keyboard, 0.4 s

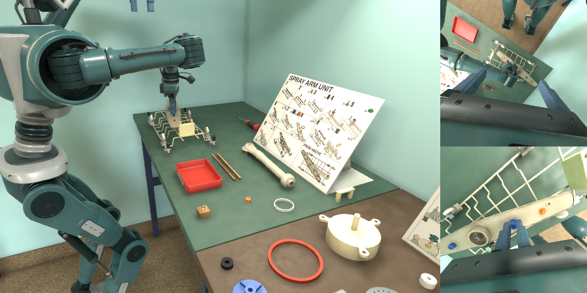R -195 357 1131, 0 100 1, 2 1 -100, 14. L -264 -27 1060, -1 100 1, -65 -2 76, 110. Base. Camera 466, 0 42 91, 100 0 0

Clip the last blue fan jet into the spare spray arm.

R> f8 x14
